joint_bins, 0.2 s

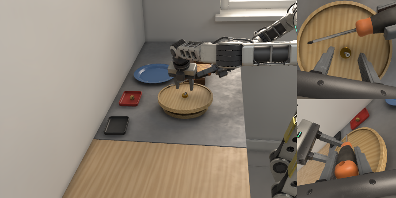R joints 38 36 -72 122 -18 -60 -73, 477 -31 988, 89 36 -28, 14 -81 -57, 33. L joints 94 19 -108 70 -66 63 -52, 532 38 963, -2 -30 -95, -99 10 -1, 51. Torso joints 463. Base. Camera 294 1351 1686, 25 -83 -50, -96 -25 -7

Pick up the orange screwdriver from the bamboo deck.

126 119 152 136 168 108 154 0 112 171 150 157 143 97 111 143 128 128 128 128
